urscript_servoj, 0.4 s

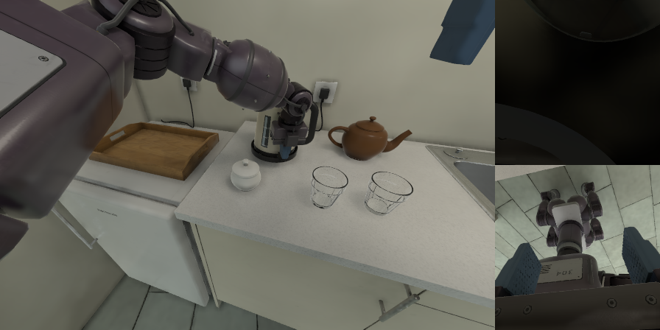R joints 140 74 -75 121 -47 98 -98, 442 -127 374, 0 0 -100, 0 -100 0, 94. L joints 123 39 -112 77 -68 64 -101, 744 57 67, 9 5 -99, 39 -92 -1, 0. Torso joints 173. Camera 243 26 382, 76 24 -60, 29 -96 0
servoj([2.4426, 1.2840, -1.3094, 2.1137, -0.8212, 1.7036, -1.7104]) # right
rq_move(0) # right
servoj([2.1484, 0.6771, -1.9605, 1.3523, -1.1928, 1.1124, -1.7684]) # left
rq_move(255) # left
set_torso([0.173])

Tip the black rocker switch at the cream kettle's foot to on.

servoj([2.4418, 1.2843, -1.3096, 2.1133, -0.8216, 1.7035, -1.7113]) # right
servoj([2.1181, 0.6578, -1.9747, 1.3401, -1.2090, 1.0784, -1.7617]) # left
rq_move(254) # left
